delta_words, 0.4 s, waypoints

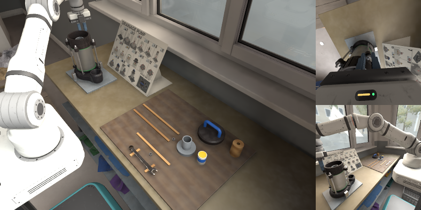R -431 572 1225, 0 100 1, 86 0 51, 17. Base. Camera 809, 0 68 73, 100 1 0

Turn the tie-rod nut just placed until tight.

R right 4 up 1 cw 51 close 8 B500500500
